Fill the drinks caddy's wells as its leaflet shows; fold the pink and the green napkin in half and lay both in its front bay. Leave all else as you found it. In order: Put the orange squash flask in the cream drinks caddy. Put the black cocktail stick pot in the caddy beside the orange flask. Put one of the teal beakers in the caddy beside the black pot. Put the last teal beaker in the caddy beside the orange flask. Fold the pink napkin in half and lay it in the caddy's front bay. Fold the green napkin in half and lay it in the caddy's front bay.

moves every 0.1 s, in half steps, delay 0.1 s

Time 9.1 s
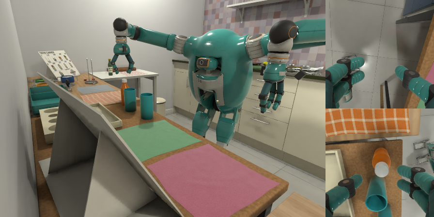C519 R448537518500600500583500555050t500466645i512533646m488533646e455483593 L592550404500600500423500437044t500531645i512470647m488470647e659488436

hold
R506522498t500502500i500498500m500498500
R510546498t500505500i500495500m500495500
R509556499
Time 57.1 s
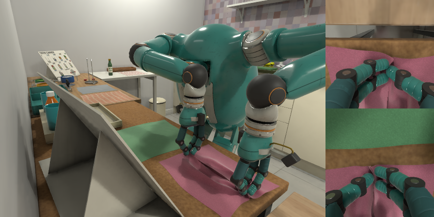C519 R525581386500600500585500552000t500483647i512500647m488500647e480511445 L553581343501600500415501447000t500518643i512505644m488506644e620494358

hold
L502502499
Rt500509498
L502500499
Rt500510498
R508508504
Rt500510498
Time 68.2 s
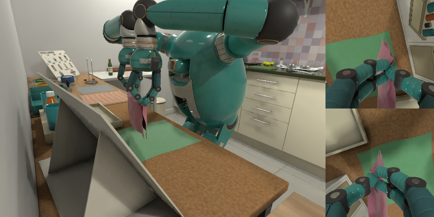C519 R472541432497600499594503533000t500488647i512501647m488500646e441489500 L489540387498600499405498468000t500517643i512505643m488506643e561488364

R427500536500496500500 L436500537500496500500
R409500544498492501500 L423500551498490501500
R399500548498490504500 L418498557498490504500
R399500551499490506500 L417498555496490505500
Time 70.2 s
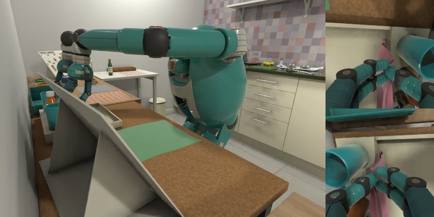C519 R391556468485598490581518556000t500488647i512501647m488500646e426499545 L420556429484598489419481444000t500517643i512505643m488507643e496500404

R533530523503500493500 L533530523505500494500
R533530523504500492500 L535532522506500491500
R533530523504500492500 L534530520506500491500
R533532523504500492500 L534530520504500492500
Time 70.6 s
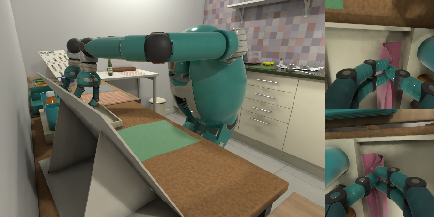C519 R398563473489599492581513557000t500488647i512501647m488500646e427502550 L427563434489599492418487444000t500517643i512505643m488507643e498504402

R532530524504500492500 L535530522504500492500
R533530523506500491500e502504513 L535530522506500491500
R533530523507500493500 L534530520507500493500
R532532524505500494500 L534528520505500494500
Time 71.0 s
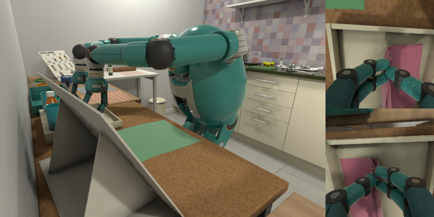C519 R405570479495600496582507557000t500488647i512501647m488500646e427504554 L434570439495600496418494443000t500517643i512505643m488507643e499508400

R530532523504500492500 L533530519504500492500
R526526521504500492500 L527524518503500493500
R516516513 L518516512502500496500
hold
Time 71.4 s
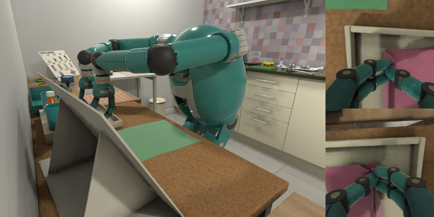C519 R412576484500600500582500557000t500488647i512501647m488500646e427506557 L441576443500600499418499443000t500517643i512505643m488507643e500512399

hold
hold
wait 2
L500500497
hold
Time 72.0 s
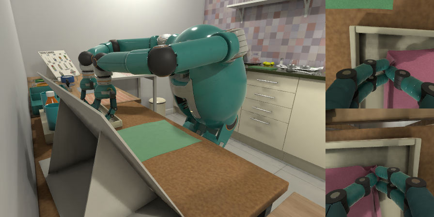C519 R412577484500600500582500557000t500488647i512501647m488500646e427506557 L442577444500600500418500443000t500517643i512505643m488507643e501513399

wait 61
L501500502
R501500502t500520490i500488494m500490494 L503500500t500490496i500504497m500503497
Rt500507495i500501498m500503498 L503500500t500495499i500492501m500490501
R502500503t500496498i500513500m500515500 L503500500t500501502i500481503m500478503
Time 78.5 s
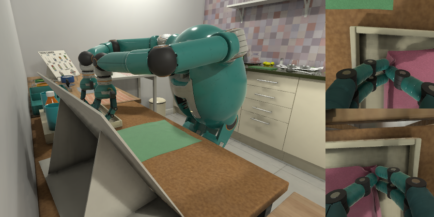C519 R412577484500600500582500557000t500488647i512502647m488500646e427506557 L442577444500600500418500443000t500517643i512505643m488506643e501513399

R507498507t500492499i500516500m500517501 L505498504t500503502i500480503m500477503
R513490508t500490500i500517500m500517501 L509492506i500481502m500481502
R507472503t500494501i500509501m500509501 L502472503t500503501i500490501m500491501
R498450494i500503500m500503500 L495448496
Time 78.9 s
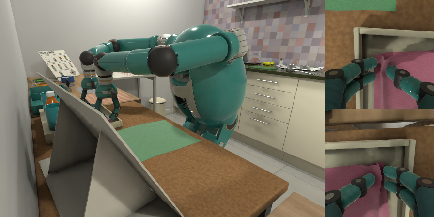C519 R414576486500600500582500557016t500483645i512515646m488516646e428505559 L443576444500600500418500443015t500518645i512486646m488485646e501512398

R496426483 L497424485i500499500
R507414475m500499500 L509414472
R539430458500502500500i500499500 L538430457
R569458442 L567458442500502500500
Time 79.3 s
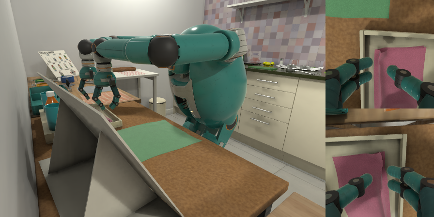C519 R414561483500600500582500557021t500481646i512519647m488519647e427499557 L443561441500600500418500443020t500519645i512482646m488481646e502504396

R585478436e494490443 L582480433e573482423
R589486436500502500500e497490436 L589488431
R590490437 L588490434
R588490437 L586490435499502498500
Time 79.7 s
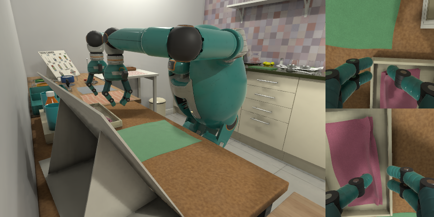C519 R431555470500600500583500556020t500480646i512518647m488518646e426497545 L460555428499600500417499444020t500519645i512482646m488481646e517500380

R588492437 L588490434
R589492436500502500500 L590492433502502499500
R590490437 L587490432
R590490437500502500500 L585490433499502498500
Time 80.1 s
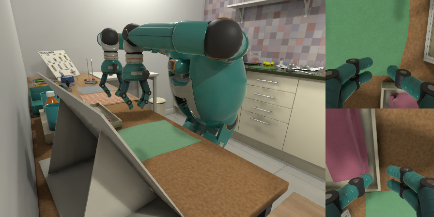C519 R451553456499600500583501555020t500481646i512518647m488518646e428496528 L480553414499600500417499445020t500519645i512482646m488481646e538497368

R589490438499502498500 L586490435499502498500
R585490441 L583490437
R571492448 L570492446e599462499
R554494462500502500500 L553494461e574470505
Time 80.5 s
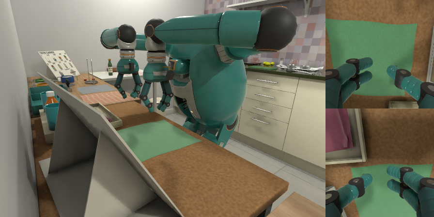C519 R470550443499600500584500554020t500480646i512518647m488518646e435496510 L499550400500600500416500446020t500519645i512482646m488481647e564492363

R528498481 L530496479
R508500494
L499500498
hold
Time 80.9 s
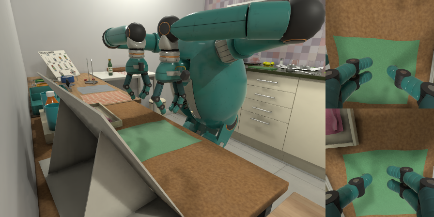C519 R477550438499600500585501553020t500481646i512518647m488518646e439495502 L506549394500600500416500446020t500519645i512482646m488481647e574488364

R500504500t500496500i500504500m500504500 L500504500500502500500t500505500i500495500m500496500
R504522502t500488500i500512500m500512500 L503522500t500513500i500488500m500488500
R505546504500500497500i500512500m500512500 L503546500t500512500
R509572506500502497500 L506572501502502499500
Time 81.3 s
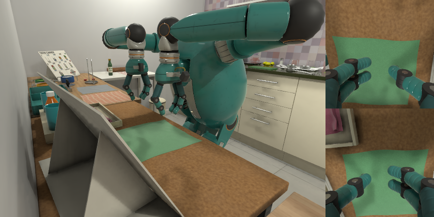C519 R478552438499600500585501553027t500477646i512521647m488521647e438496503 L506551394500600500416500446028t500524645i512478646m488478647e574488364

R512590506500502497500 L507590500500504497500i500496500
R511590505 L507590500
R507580503 L506580501500502500500
R504566502500502500500 L503566500
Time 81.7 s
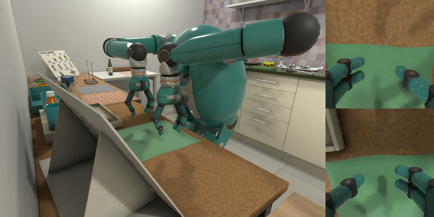C519 R480571439501600501585498553044t500469646i512530647m488530647e439509503 L508571394502600500414502448045t500532645i512470646m488470647e572498363

R501552502 L500552500e492520499
R500530500500500500500 L500530500
hold
hold
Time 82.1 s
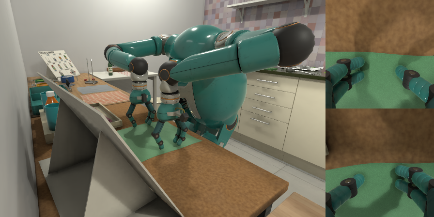C519 R480580440502600501585498552045t500469646i512530647m488530647e439513503 L508580394501600501414502449045t500532645i512470646m488470647e571501362

hold
hold
R500502500 L500502500
R500504500 L500504500
R500506500 L500504500
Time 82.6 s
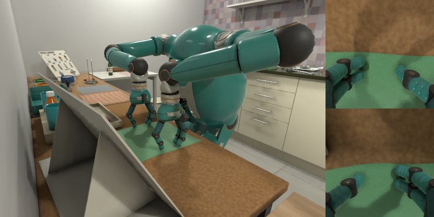C519 R480580440502600501585498552045t500469646i512530647m488530647e439513503 L508581394501600501414501449045t500532645i512470646m488470647e571501362

R500504500 L500504500
R500506500 L500504500
Rt500499500 L500504500
L500506500
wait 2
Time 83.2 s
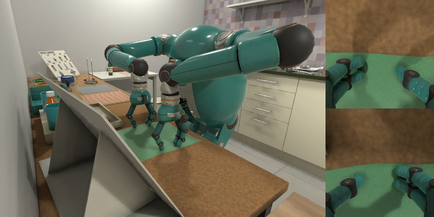C519 R480581440501600501585499552044t500469645i512530646m488530647e439513503 L508581394501600500414501449045t500531645i512469646m488469646e571501362

R501504502t500505500i500495500m500495500 L501504502t500496500i500505500m500505500
R504504502 L505504504
R507504503 L506504505
R508506504t500506500i500495500m500495500 L506506505t500499500i500505500m500505500
R508506504i500495500m500495500 L508506504i500505500m500505500
R509506503t500506500i500495500m500495500 L509506506m500505500
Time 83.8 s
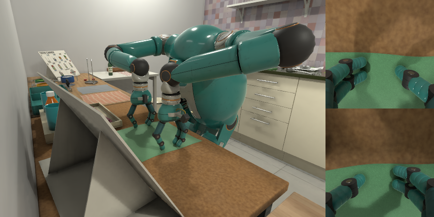C519 R481581440501600500585499552039t500470646i512527646m488525646e439513503 L509581395501600500414501448041t500531646i512473646m488474647e571501362

R511506505i500495500m500495500 L507506507t500499500i500505500m500505500
R511506505i500495500m500495500 L507506507t500499500i500504500m500505500
R511506505t500507499i500495500m500495500 L509506506t500499500i500504500m500505500
R512506506t500508499i500495500m500495500 L510506508t500499500i500504500m500505500
